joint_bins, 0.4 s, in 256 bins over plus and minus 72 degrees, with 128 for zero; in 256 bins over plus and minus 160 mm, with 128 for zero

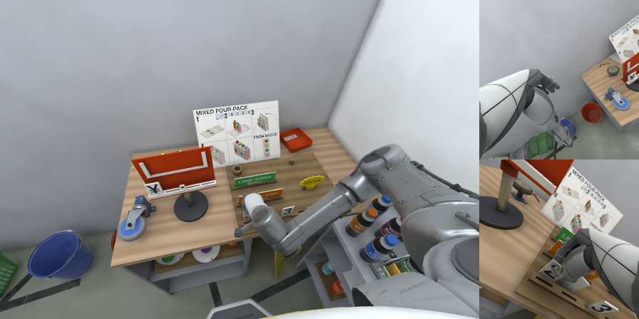R joints 50 44 -111 119 -10 -81 120, 471 -123 900, 14 0 -99, 99 1 14, 4, tips 17 41 134, 25 63 135, 7 60 135, -11 60 131. L joints -4 83 50 126 92 -100 30, 418 530 1414, 0 0 -100, -100 0 0, 104, tips 9 10 133, 25 -112 135, 7 -113 135, -11 -113 131. Torso joints 911. Base. Head -12 48. Camera 131 -14 1608, 65 -14 -75, -21 -98 0

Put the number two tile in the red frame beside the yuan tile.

128 128 128 129 128 128 128 0 128 133 126 127 126 127 128 127 128 128 125 128 128 128 128 128 128 128 128 255 128 128 128 128 128 128 128 128 128 128 128 128 128 128 128 128 128 128
